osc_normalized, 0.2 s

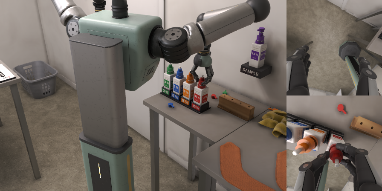R 431 -211 1020, 0 1 -100, 8 -100 -1, 29, tips 0 -19 143, 23 13 144, 0 28 147, -23 16 144. L 442 427 1157, 0 0 -100, 0 -100 0, 126, tips 0 76 145, 23 -74 147, 0 -74 147, -23 -74 147. Base. Camera -917 -717 1720, 74 47 -48, 53 -85 -3

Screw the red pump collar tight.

[0.004, 0.001, 0.004, -0.007, 0.000, -0.664, 0.77, 0.000, 0.000, 0.000, 0.000, -0.006, 0.000, 0.000, -0.007, 0.000, 0.000, -0.007, -0.002, 0.000, 0.000, 0.000, 0.000, 0.000, 0.000, -1.00, 0.000, 0.000, 0.000, 0.000, 0.000, 0.000, 0.000, 0.000, 0.000, 0.000, 0.000, 0.000, 0.000, 0.000, 0.000]
